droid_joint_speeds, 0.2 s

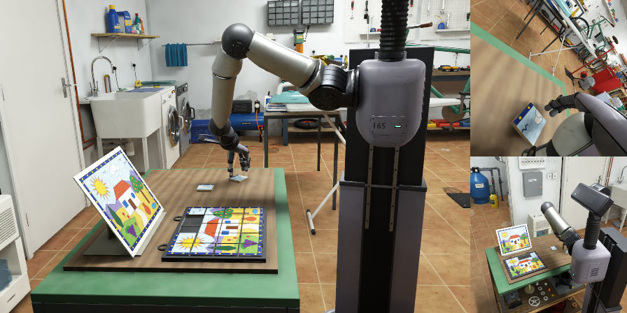R joints 141 45 -76 117 -9 -30 124, -22 -467 851, 1 1 -100, -94 33 0, 63, tips 13 2 105, 20 77 106, 6 77 105, -8 34 55. Torso joints 771. Base. Camera 1198 -40 1266, -91 -32 -27, -33 94 -4

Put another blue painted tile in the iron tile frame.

[0.01, 0.12, -0.06, -0.06, 0.02, 0.05, -0.05, 0.21, 0.000, 0.000, 0.000, 0.000, 0.000, 0.000, 0.000, 0.000, 0.000, 0.000, 0.000, 0.000, 0.000, 0.000, 0.000, 0.00]
